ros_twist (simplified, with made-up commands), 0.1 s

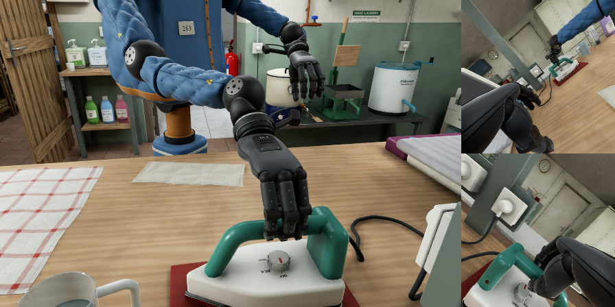R 714 -486 130, 26 -22 -94, 72 -60 34, 22, tips 17 25 123, 25 64 124, 6 63 124, -14 61 121. L 520 -10 196, 23 -23 -95, -67 67 -33, 68, tips 17 -4 123, 27 -89 125, 6 -89 124, -16 -89 121. Camera 851 -808 399, -53 73 -42, 81 59 0

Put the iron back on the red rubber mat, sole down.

right_twist: {linear: {x: 0.005, y: -0.007, z: -0.026}, angular: {x: 0.00, y: 0.00, z: 0.00}}
right_gripper: {position: 0.006}
right_thumb: {thumb_x: 0.000, thumb_y: 0.000, thumb_z: 0.000}
right_index: {index_x: 0.000, index_y: 0.000, index_z: 0.000}
right_middle: {middle_x: 0.000, middle_y: 0.000, middle_z: 0.000}
right_ring: {ring_x: 0.000, ring_y: 0.000, ring_z: 0.000}
left_twist: {linear: {x: 0.000, y: 0.000, z: 0.000}, angular: {x: 0.00, y: 0.00, z: 0.00}}
left_gripper: {position: 0.069}
left_thumb: {thumb_x: 0.000, thumb_y: 0.000, thumb_z: 0.000}
left_index: {index_x: 0.000, index_y: 0.000, index_z: 0.000}
left_middle: {middle_x: 0.000, middle_y: 0.000, middle_z: 0.000}
left_ring: {ring_x: 0.000, ring_y: 0.000, ring_z: 0.000}
